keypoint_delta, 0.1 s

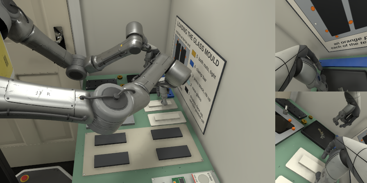R 121 586 756, -1 100 1, -20 -2 98, 25, tips 15 22 122, 17 78 123, 6 47 80, -11 43 71. L 83 525 956, 0 100 -1, -72 0 -69, 5, tips 17 -35 122, 19 -66 124, 7 -46 80, -11 -43 71. Base. Camera 611, 1 58 81, 100 -2 0

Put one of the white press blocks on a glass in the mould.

R500510500501499505503500496t500502499i501498499m500500499r500500499 L500500500503500502497499496t500500500i500500500m500500500r500500499 B500500500
